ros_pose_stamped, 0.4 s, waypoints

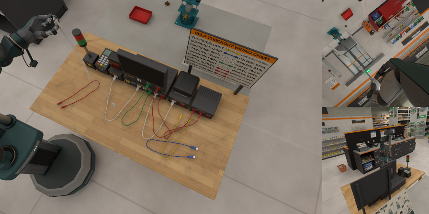R 330 593 1505, 85 52 14, -52 85 0, 5, tips 17 32 107, 18 58 108, 7 45 63. Base. Camera 901 252 2088, -15 31 -94, 91 42 0
pose: {position: {x: 0.3296, y: 0.5934, z: 1.5047}, orientation: {x: -0.177, y: 0.633, z: 0.204, w: 0.725}}
gripper: {position: 0.0050}
thumb: {thumb_x: 0.0172, thumb_y: 0.0315, thumb_z: 0.1074}
index: {index_x: 0.0182, index_y: 0.0579, index_z: 0.1082}
middle: {middle_x: 0.0067, middle_y: 0.0452, middle_z: 0.0626}
base: {forward: 0.0000, left: 0.0000, turn_left: 0.000}

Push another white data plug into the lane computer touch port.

pose: {position: {x: 0.2955, y: 0.6037, z: 1.5042}, orientation: {x: -0.193, y: 0.628, z: 0.223, w: 0.720}}
gripper: {position: 0.0000}
thumb: {thumb_x: 0.0160, thumb_y: 0.0361, thumb_z: 0.1040}
index: {index_x: 0.0203, index_y: 0.0470, index_z: 0.1012}
middle: {middle_x: 0.0068, middle_y: 0.0452, middle_z: 0.0622}
base: {forward: 0.0001, left: 0.0000, turn_left: 0.000}
